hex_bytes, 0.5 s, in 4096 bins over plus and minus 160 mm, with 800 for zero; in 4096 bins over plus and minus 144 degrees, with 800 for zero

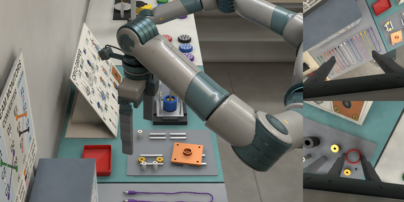R -10 1182 1881, 0 100 0, -21 0 98, 53. L -24 767 955, 0 100 0, 34 0 94, 128. Base. Camera 1979, 1 58 82, 100 -1 0

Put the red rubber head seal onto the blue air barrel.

7FD7F6795800800800C2C800800800800800800000800800800
